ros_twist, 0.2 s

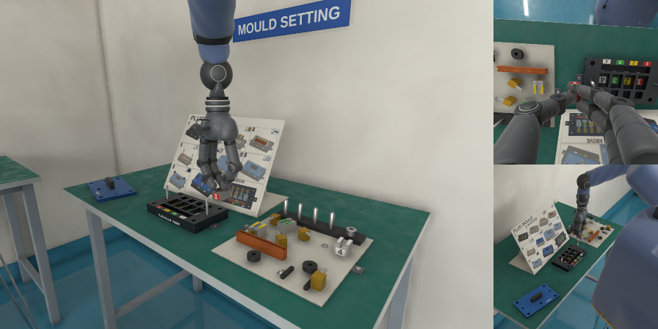R 687 -225 908, 1 -1 -100, -31 95 -1, 5, tips 0 -15 177, 15 12 178, -15 12 179. Base. Camera 378 -854 1136, 51 82 -26, 85 -53 -1

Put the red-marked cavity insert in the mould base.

twist: {linear: {x: -0.109, y: 0.257, z: -0.002}, angular: {x: 0.00, y: 0.00, z: 0.00}}
gripper: {position: 0.000}
thumb: {thumb_x: 0.000, thumb_y: 0.000, thumb_z: 0.000}
index: {index_x: 0.000, index_y: 0.000, index_z: 0.000}
middle: {middle_x: 0.000, middle_y: 0.000, middle_z: 0.000}
cmd_vel: {linear: {x: 0.000, y: 0.000}, angular: {z: 0.00}}
